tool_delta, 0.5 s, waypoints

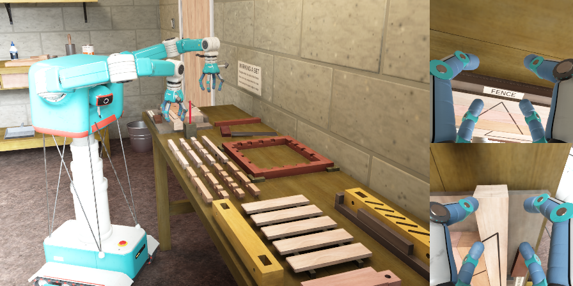R -183 439 1715, -6 99 14, -88 -11 47, 69, tips 0 -41 123, 41 0 123, 0 41 123, -40 0 123. L -23 374 2015, 0 100 0, 97 0 -26, 69, tips 0 41 123, 41 0 123, 0 -41 123, -41 0 123. Base. Camera 508, 0 31 95, 100 2 0

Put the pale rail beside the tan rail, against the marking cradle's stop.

R521516513483481498500t500500500i500500500m500500500r499500500 L500500500500500500499t500500500i501500500m500500500r500500500 B500500500
